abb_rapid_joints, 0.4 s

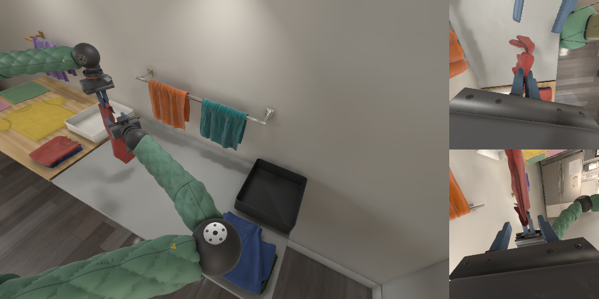R joints 95 50 -101 118 -131 -3 -140, 754 6 437, 35 93 -10, -94 35 1, 55. L joints 97 36 -82 98 -79 98 -46, 788 95 451, -3 -8 -100, -94 34 1, 6. Torso joints 738. Base. Camera 289 -693 1011, 66 26 -70, 45 -89 9
T_ROB_R: MoveAbsJ [94.6,49.7,-100.6,117.6,-131.1,-3.1,-140.0], vmax, fine, tool0;
T_ROB_R: g_MoveTo 54.8;
T_ROB_L: MoveAbsJ [96.8,36.1,-82.1,97.9,-79.4,97.5,-46.1], vmax, fine, tool0;
T_ROB_L: g_MoveTo 6.2;
Set_torso [738.1];
Set_base [0.0,0.0,0.0];

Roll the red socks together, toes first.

T_ROB_R: MoveAbsJ [94.2,49.7,-100.3,117.4,-131.3,-3.5,-140.4], vmax, fine, tool0;
T_ROB_L: MoveAbsJ [96.9,36.0,-82.1,98.0,-79.4,97.6,-46.4], vmax, fine, tool0;
T_ROB_L: g_MoveTo 5.2;
